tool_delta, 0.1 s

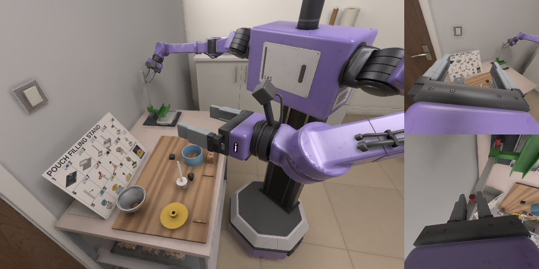R -370 447 1141, -52 69 -50, 84 52 -16, 26. L -17 222 329, -80 7 60, 60 14 79, 94. Base. Camera 710, -4 62 79, 100 6 0

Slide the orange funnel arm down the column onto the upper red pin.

R495512463497505495500 L500501499
